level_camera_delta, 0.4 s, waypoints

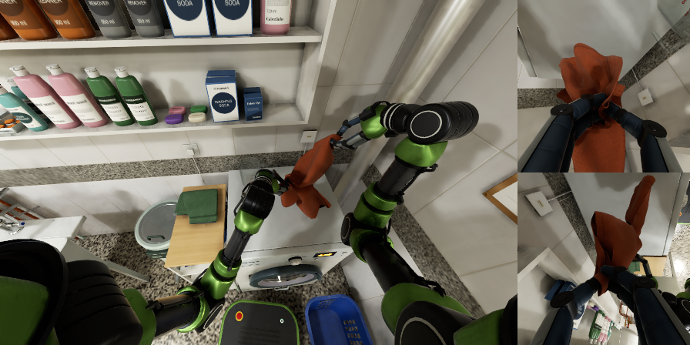R 245 333 436, -46 80 38, -12 37 -92, 0, tips 0 -4 146, 12 4 147, -12 7 148. L 94 533 420, 56 68 48, -40 -28 87, 0, tips 0 8 143, 12 -4 146, -12 -3 146. Base. Head 5 48. Camera 1674, 0 75 67, 100 0 0

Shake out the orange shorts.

R500500500t500534476i500475485m500471483 L500500500500500500572t500537502i500460501m500459500 B500500500
